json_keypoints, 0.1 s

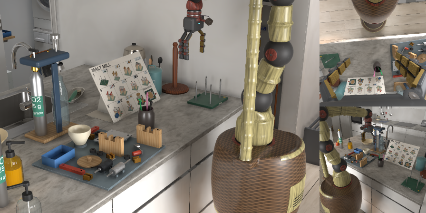R 369 -27 400, 0 0 -100, 0 100 0, 132. Base. Camera -788 1770 990, 56 -75 -36, -80 -60 0
{"arm": {"points": [369.6, -27.1, 519.5, 369.3, -103.5, 399.8, 369.3, 48.5, 399.3]}, "base": [0.0, 0.0, 0.000]}

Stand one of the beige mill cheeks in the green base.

{"arm": {"points": [369.0, -27.5, 519.7, 368.8, -103.6, 399.7, 368.8, 48.4, 399.7]}, "base": [3.9, 30.4, 0.000]}
